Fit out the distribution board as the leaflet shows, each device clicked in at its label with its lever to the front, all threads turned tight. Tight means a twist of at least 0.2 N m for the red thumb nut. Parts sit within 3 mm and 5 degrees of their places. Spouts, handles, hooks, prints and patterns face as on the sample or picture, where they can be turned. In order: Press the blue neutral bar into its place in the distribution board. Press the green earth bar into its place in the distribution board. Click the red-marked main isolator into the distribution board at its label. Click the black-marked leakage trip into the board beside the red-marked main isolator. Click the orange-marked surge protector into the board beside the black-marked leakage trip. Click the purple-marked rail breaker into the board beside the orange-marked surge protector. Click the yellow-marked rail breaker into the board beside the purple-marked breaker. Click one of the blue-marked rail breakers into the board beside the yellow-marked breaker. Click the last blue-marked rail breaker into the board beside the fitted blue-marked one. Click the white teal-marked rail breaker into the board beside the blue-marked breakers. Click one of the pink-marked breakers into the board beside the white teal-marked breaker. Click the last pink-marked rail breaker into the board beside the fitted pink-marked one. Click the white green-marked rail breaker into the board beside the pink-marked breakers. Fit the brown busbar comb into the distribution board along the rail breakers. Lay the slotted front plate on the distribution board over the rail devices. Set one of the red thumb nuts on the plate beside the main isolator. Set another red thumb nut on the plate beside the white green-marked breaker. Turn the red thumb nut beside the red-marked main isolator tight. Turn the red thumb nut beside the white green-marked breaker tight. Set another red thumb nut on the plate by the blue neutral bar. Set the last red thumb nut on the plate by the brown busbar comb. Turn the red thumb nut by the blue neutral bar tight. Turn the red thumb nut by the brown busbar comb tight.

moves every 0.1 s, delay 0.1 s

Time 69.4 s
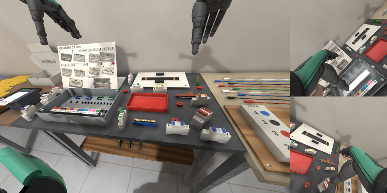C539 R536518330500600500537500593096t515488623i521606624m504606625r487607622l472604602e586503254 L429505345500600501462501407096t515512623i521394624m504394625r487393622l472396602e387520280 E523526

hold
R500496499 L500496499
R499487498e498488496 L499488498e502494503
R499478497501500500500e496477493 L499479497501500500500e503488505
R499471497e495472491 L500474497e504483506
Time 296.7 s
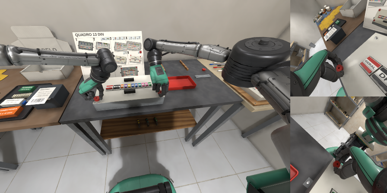C547 R522586341500600501529500404018t514531623i524564625m506563624r490540559l479540554e568528306 L443586330500600500600500495018t517470624i523438625m506436626r491460561l479460555e407515276 E491538

R501500500500544500500 L500499500501544500500t500474490i499510497m500514494r500499497l500500498
R501500500500553500500e535502491 L499499500501552499500l500500498e468494470
R501500500500556501500t506529488r500501499l500501499 L499499500500555499500t500471488i498511496m500515493
R501500500500556501500e548499481 L499499500500555500500t501467486i498512496m499517492r499499499l500499499e465504460
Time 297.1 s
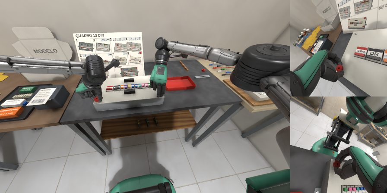C546 R521587342501600500473501404018t513530623i524564625m507563624r490541557l479540552e576530304 L443587331501600500582499443018t517470624i524438625m506437626r491460558l479460553e398513268 E491538

R500500500500555501500 L499499500500554500500t501466486i498513496r499499499l500499499
R500500500500555500500t507529488r499501499l500501499 L499499499501552499500t501466485
R500500500501554500500e542494471 L498499500501550499500r500499499l500499499e478509465
R500500500501551501500 L498499500500547499500
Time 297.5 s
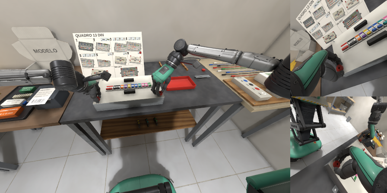C546 R522587342502600499407501462018t515530623i524564625m507563624r490542556l478542551e599528292 L444587330500600499507499400017t517470624i524438625m506437626r490459557l479459552e383517249 E491538

R500500499501547502500e529491474 L498499500500543499500
R500500499500543501500 L499499501501540499500
R500500499500540501500 L499499501501538498500e496515498
R499500499501539501500 L499499501500538498500t500467486i497513495m499518492r500499500
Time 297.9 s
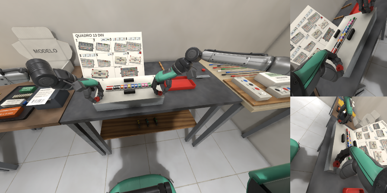C546 R522587342501600499402501521018t515530624i524564625m507562624r490542556l478542551e607525285 L443587330499600500453499412017t517469624i524438625m506436626r490458556l478458551e380519245 E491538

R499500499501539500500 L499499501500540499500
R499500499500539500500 L499499501500542499500
R499500499500541500500 L499499502500544499500
R498500499500544500500 L499499502500547499500
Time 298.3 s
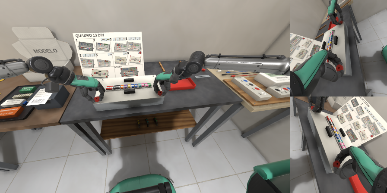C546 R522587342500600499430501571018t515530623i524564625m507562624r490542556l478542551e610521281 L443587330499600500412499452017t517469624i523438625m504437626r490457556l478458551e381526249 E491538

R498500499500547500500 L499499502500551499500t499468486i498514495e523506537
R498500500500549500500 L499499502499553499500
R498500500501551499500 L500499502499555499500e535503541
R498500500501552499500 L500499502500554499500
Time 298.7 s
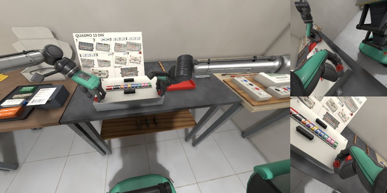C546 R522587342498600499500501600018t514530623i524564625m507563624r490542556l478542551e600518290 L442587330500600500406499533017t517469624i524438625m504436626r490457556l478458551e393529268 E491538

R498500500500546499500 L501499501500546500500t497468486m501518491e534497531
R499500500500537499500t509530487r500501500 L501499501499537500500
R500501500500530499500e471494514 L500499500499531500500
R500500499500527499500 L500499500500527500500t496469486i497516494e518497512
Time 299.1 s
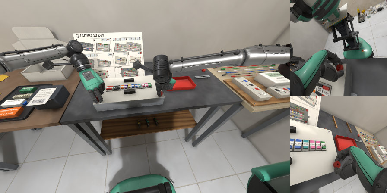C546 R522587342498600500554501584018t512530623i524563625m507564625r490542556l478542551e589518297 L443587330500600501439500579017t517469624i524437625m505437626r490457556l478458551e403529276 E491538

R500500499499525499500t511530488 L500499500500524501500
R500501500499523500500 L500499500500523501500
R500501499500520500500 L499500499500520500500
R500500499500517499500t512530487m498484493 L499500499500518500500
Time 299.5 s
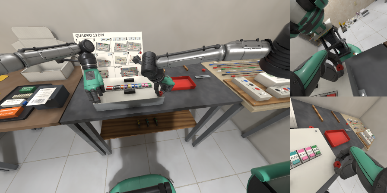C546 R522587342499600500581501559018t512531623i524562625m507564625r490543556l478542551e580517301 L443587330500600500472500596017t517469624i523436625m505437625r490457556l478458551e410528280 E491538

R500500499499516499500 L499500500500516501500t494469486m501516492
R500501498499515500500e488498503 L499500500500515501500
R500501498500514500500t513530487 L498500499500514500500t492469486i498518493
R500500498500513500500e490493501 L498500499500513500500
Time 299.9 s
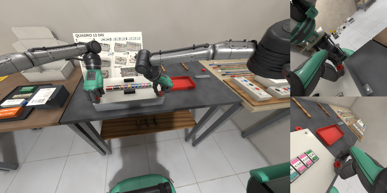C546 R521588342499600501593500537017t512531623i524562625m505564625r490543556l478542551e574517303 L443587330500600500498500600017t519469624i523436625m505438625r490457556l478458551e413528282 E491538

R500500498499511500500 L498500500500511500500
R500500499500509500500t514530487i496485494m501486494e493494500 L498500500500509500500t490469486m501515493e503495501
R500500500500506500500 L498500500501506501500
R499500501500504500500i497483493m500489495 L498500500500504501500
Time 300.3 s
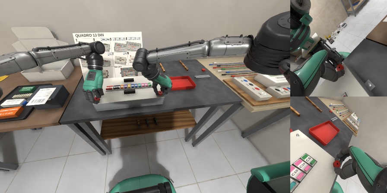C546 R522587341500600501597500524017t513531623i524564625m505561624r490543556l478542551e571515303 L443587330501600500510500599017t519469624i523436625m505438625r490457556l478458551e414527283 E491538

L498500500500503500500
Lt491468485i499513495
hold
Rt514529487i496481493
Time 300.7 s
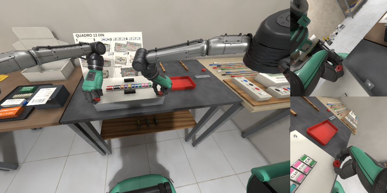C546 R522587341500600500598500521016t513532623i525565625m505561624r490543556l478542551e571515303 L442587330500600500514500599016t516469624i524440624m507436626r490457556l478458551e414527283 E491538

R500500502500499501500t511524491i497485495m500491497 L501500500500499500500t495475490i498509497m499515494
R500499502500489501500t505509498i499494499m500496499 L501499500500489500500t497490497i499503499m500506498
R500498502500477500500t500499500i501500500m500501500 L502498499500477500500t500501500i500499500m500500499
R500497502500463500500i500501500e520490491 L502497499500464500500t500501500i500499500m500499500
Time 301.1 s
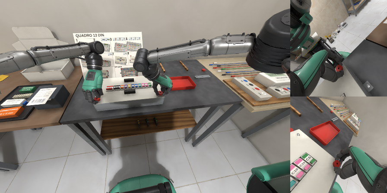C546 R522587341499600500595501531018t514531623i525565625m505562624r490543556l478542551e572515303 L442587330500600500502500600018t515470624i524440624m508435626r490457556l478458551e414527283 E491538

R500497503500452500500t499501500i500499500m500500499 L502497500500454500500t501499500m500501500
R500498502501447501500t499501500i500500499m500500499e540493482 L501498500500448500500t501499500i499500500m500501500e470501481
R500500500501448501500t499499499i500503499m500502499 L501500499500448500500t501502499i499498499m500498499
R500500500500456500500t500495499i500507500m501507500r500498503l500499503 L501501500500456500500t500508499i499491500m499494498r500501502l500501503e470499476
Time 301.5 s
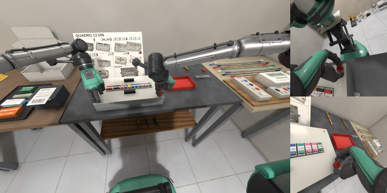C546 R522587342499600500553501585022t514528624i525566625m505564624r490543556l478542551e585511297 L442586330499600500439499579022t516472625i524437625m508433627r490457556l478458551e405528277 E491538

R500500500500466500500t501499500i499499501m502504501r500497510l501497509 L500501500500466499500t500496499i499498500m498504498r500503510l501503509
R501501500500481500500t502498501i499491501m501503501 L500501500500481499500t501480496i499507500m498512497r500502508l501502506
R501501499500493500500t502509499i499496499m500496499r500499506l501499505 L499501499500493500500t502467490i498517497m499519495r500500502l501501502
R500500500t501500501i499498500m500499501r500500502l500500502 L500500500t503466486i498517495m499517493r500500497l501500497
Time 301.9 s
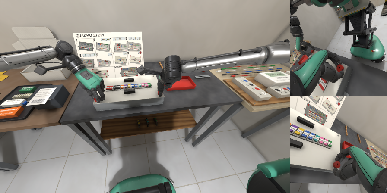C546 R522587342500600499514501599025t515527624i524564626m506568625r490540565l479539559e597513291 L443586330500600500412500547019t516470624i523436625m506435625r490459564l479461557e395528269 E491538

Rt500504501m500494501 Lm499517493r500500497
Rt500498500i500501500m500497501 Lt503468486r500500497l500500498
Rm500495500 Lr500500497l500500498
Rt501508498i500495499m500497498l500500499 Ll500500498
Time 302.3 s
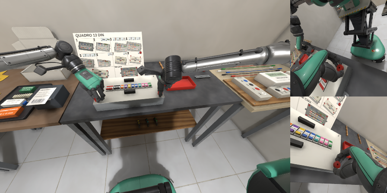C546 R522587342500600499514501599024t515527625i524566625m506565626r490540566l478539560e597513291 L443586330500600500412500547018t516469624i523436625m505436625r491460560l479461555e395528269 E491538

Rt502521494i499489497m500491496r500500498l501500498 Lr499499498l500499498
Rt502524493i498488497m500490495r500500497l501500497
Rm499489496
Rt503524492i498488496m499488495r500500497l501500497 Lt502468486r500499498l500499499
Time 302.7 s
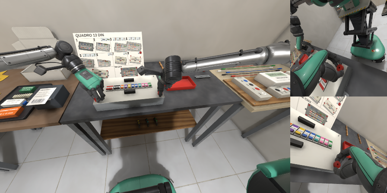C546 R522587342500600499514501599019t515529624i524563625m507564625r490540564l479539558e597513291 L443586330500600500412500547018t516469624i523436625m505436625r490459558l479460552e395528269 E491538

R500500500500501500500r500500497 L500500500500501500500
R500500500501507500500t504527490i498486496m500487494l501501498 L500500500500507500500
R500500500501514500500t504530488i498485495m500485493r500500497l500500498e487495507 L500500500500514500500
R500500500500522500500t505532486i497484494m499484492l500500498 L500500500500522500500
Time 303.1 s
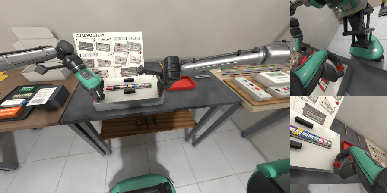C546 R522587342499600500521500598019t514530624i524563625m506564625r490540561l479539555e596513291 L443586330500600500415500553018t517469624i523436625m505436625r490458556l478459551e395528270 E491538

R501500500499527500500t504530488i497486495m499485493r500501497l500500498 L500501500500527500500e519498515
R501500500500525500500t505523492i497490496m499488495l500501498 L500501500500525500500
R501500499500521500500t507524491i498489496r500501498 L500500500500521500500t497470487r500499500l500499499
R501500499500522500500t510528490i498488496m500487495r500501498l500501499 L500500499500522500500
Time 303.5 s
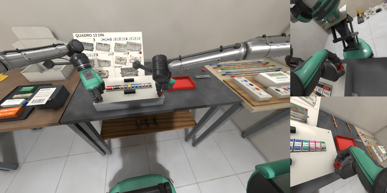C546 R522587342499600500556500583017t510530624i524562625m505564625r490541558l479540552e586512297 L443587330500600500441500581015t522467624i523436625m504437625r490458556l478459551e404529276 E491538

R501500499500524500500t511530487i497486495m500485493l500501499e478500509 L500501499500524500500t493471487
R500500499500524499500t512532487m500484493r500501499 L499501500500524500500t491471486
R500500499499523499500t514532487r499502499l500501499 L499500499500522501500t489470487e513496507
R501500498499520500500t516531487i496486494m499483492 L498500499500520501500
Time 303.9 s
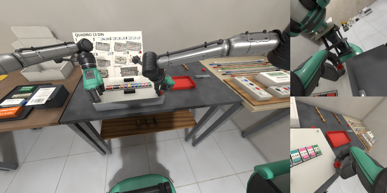C547 R522587341500600501578500563016t506532623i525561625m507564625r490541556l478541551e580511299 L443586330501600500468500595015t524467623i523435625m504439624r490457556l478458551e408529279 E491538

R500500499500518501500 L498500499500518500500t487472487i498517494
R499500500500516500500t518531487i497483494m499486494 L498501499500517500500
R498500500500515500500 L501501500501515500500t486472487i499513495m502516492
R498500500500513500500t520530487 L501500500500514500500
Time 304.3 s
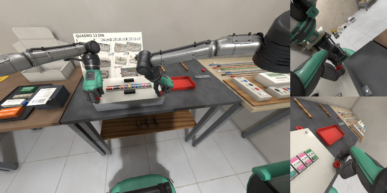C546 R522588341500600500591500541014t507533623i525563625m506562624r490543556l478542551e575514302 L442587330500600500493500600013t523466623i522438624m504437625r490457556l478458551e412528282 E491538

R498500501500512501500i495481493 L501500501500513500500t485473487i499512496
R498500502500510501500t520528487i494479491 L504500501500511500500i499506498
R498500503500508501500 L505500501500508500500
R498499503500506501500t521527487m499489495 L507500500500506499500t488474487i500502499
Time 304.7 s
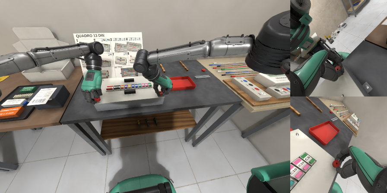C546 R522588341501600500597499524012t508535622i523565626m506559624r490543556l478542551e572515303 L441587331499600500510500599008t519464623i522446622m509436625r490457556l478458551e414528283 E491538

R498499503500504501500 L507500500501504499500
hold
Rt521527487i497476490m500493496 L507500499500501499500i500500501
Rt508525489i499481494m500495497 L507500500e502495500
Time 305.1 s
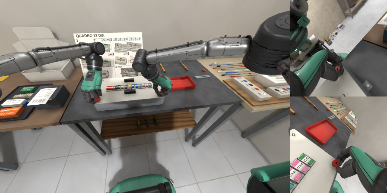C546 R522588340501600499598499521008t510537622i522566626m505553621r490543556l478542551e572516304 L441587331499600501514499599008t520464623i523446622m509436625r490457556l478458551e414528283 E491538

Le502495500
Lt500474488i499505497m497516493
R499499506501498501500t509521492i499482495m500494498 L507500499500499499500t499479492i499504498m497513495
R499498506501487501500t504507498i499493498m500498499e505493497 L507499499500488499500t499492497i500501499m499505498
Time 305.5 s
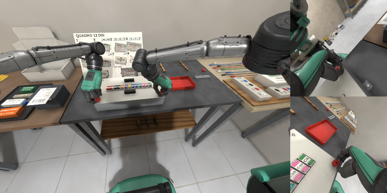C546 R522588340501600500598499520006t508539621i523566626m505553621r490543556l478542551e572516304 L441587331499600500514500599006t521462622i523446622m508436625r490457556l478458551e414527283 E491538

R499497507501474502500t501499500i499500500m500500499 L507498500500474499500t497502500i500498501m501500500
R500497507501459502500t501498500i499501500m500502500 L507498500500459499500t497502500i500497501m501499500
R500497507501448501500t500498500m500503500e535491485 L507499500500449500500t497502500i500497501m501499500
R499497507501451501500t500498500i500500499m500505501e535492483 L505499501500452500500t498500499i500498500m500499499e472502483
